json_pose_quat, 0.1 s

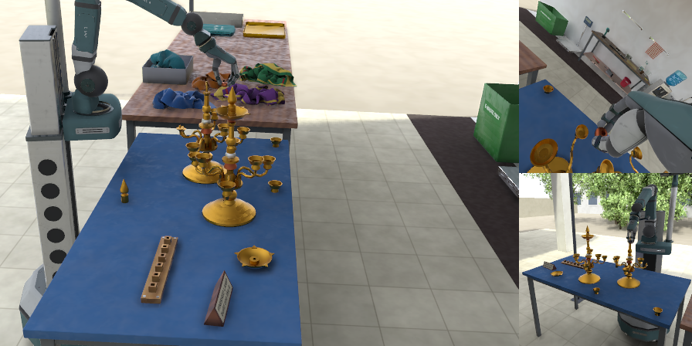R 527 -61 349, 2 4 -100, 98 -22 1, 16, tips 15 30 124, 21 60 125, 4 62 125. Base. Camera 175 -2044 931, 22 88 -42, 97 -22 4
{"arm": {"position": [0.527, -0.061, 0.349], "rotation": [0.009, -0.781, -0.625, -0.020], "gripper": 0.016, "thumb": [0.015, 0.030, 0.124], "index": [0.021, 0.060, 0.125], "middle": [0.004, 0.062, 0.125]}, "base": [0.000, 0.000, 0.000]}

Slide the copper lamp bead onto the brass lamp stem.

{"arm": {"position": [0.488, -0.076, 0.392], "rotation": [0.008, -0.789, -0.614, -0.010], "gripper": 0.001, "thumb": [0.016, 0.042, 0.120], "index": [0.021, 0.053, 0.122], "middle": [0.005, 0.057, 0.123]}}
